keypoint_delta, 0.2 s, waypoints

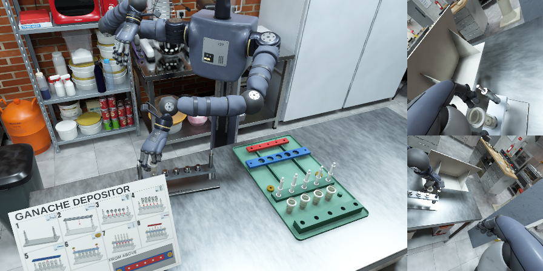R -287 512 1201, 0 100 0, -40 0 -92, 96, tips 15 -12 123, 21 106 124, 4 106 125, -13 107 122, -28 104 102. L -174 769 841, 2 100 -1, 51 0 86, 47, tips 15 -16 125, 24 -77 125, 6 -78 126, -10 -40 61, -22 -39 56. Base. Camera 914, 1 60 80, 100 -2 0

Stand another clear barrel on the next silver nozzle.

R500500500t500500500 L500500500502499504498499496t500500500i500500500m500500500r500500502l500500501 B500500500
